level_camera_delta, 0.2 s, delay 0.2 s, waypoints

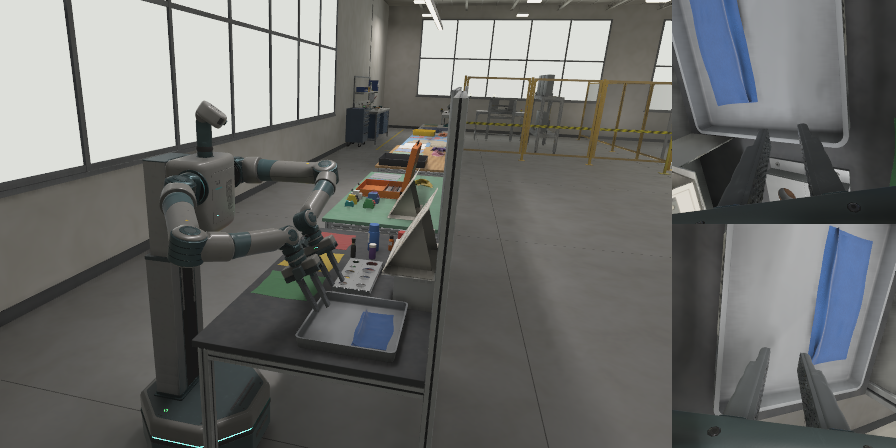R -27 725 1448, 48 87 -12, 84 -49 -21, 33. L 25 725 1657, 48 87 -12, -84 50 21, 33. Base. Camera 832, 1 29 96, 100 -3 0

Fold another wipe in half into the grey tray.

R442499580504500518500 L443500581505500518504 B501501500
